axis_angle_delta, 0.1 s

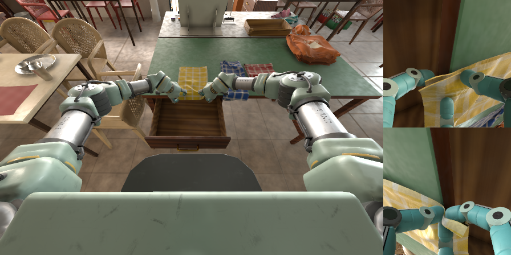R 695 -81 806, 51 27 -82, -77 57 -29, 2, tips 0 -11 139, 7 2 137, -8 2 137. L 699 75 807, 50 -27 -82, 77 57 29, 36, tips 0 27 146, 22 -13 146, -22 -13 146. Base. Head 0 58. Camera 96 0 1388, 53 0 -85, 0 -100 0

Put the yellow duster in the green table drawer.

right position: 0.0 0.0 0.2; gripper: 0.0; thumb: 0.0 0.2 0.2; index: -0.4 0.0 0.1; middle: 0.4 0.0 0.1
left position: 0.0 0.0 0.2; gripper: 0.0; thumb: 0.0 -2.5 -1.2; index: -3.0 1.7 -1.9; middle: 3.0 1.8 -1.9
base: 0.0 0.0 0.0
head: -0.2 -0.1
